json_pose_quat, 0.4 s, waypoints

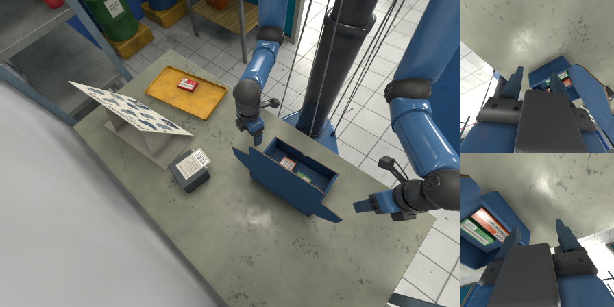R 449 -93 118, 0 1 -100, -42 -91 -1, 74. L 501 326 165, 4 -21 -98, 69 -70 18, 56. Base. Camera 779 145 820, -29 -33 -90, -56 82 -13
{"right": {"position": [0.449, -0.093, 0.118], "rotation": [0.006, -0.977, 0.215, 0.001], "gripper": 0.074}, "left": {"position": [0.501, 0.326, 0.165], "rotation": [0.104, 0.921, 0.375, -0.021], "gripper": 0.056}, "base": [0.000, 0.000, 0.000]}

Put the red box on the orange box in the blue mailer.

{"right": {"position": [0.409, -0.234, 0.117], "rotation": [0.004, -0.926, 0.377, -0.001]}}
